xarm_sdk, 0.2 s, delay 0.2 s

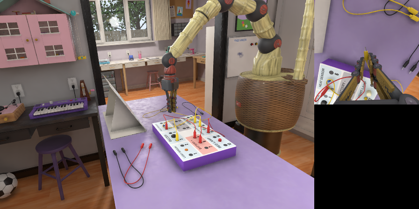R 680 130 79, 0 0 -100, -80 -60 0, 11. Base. Camera 847 1167 490, -8 -94 -34, -99 11 -6
arm.set_servo_cartesian([680.1, 129.8, 79.1, -179.8, 0.0, -53.4])
arm.set_gripper_position(73)
base.move(0.0, 0.0, 0.0)

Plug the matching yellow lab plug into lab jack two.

arm.set_servo_cartesian([687.3, 133.6, 81.0, -179.5, 0.1, -90.2])
arm.set_gripper_position(62)
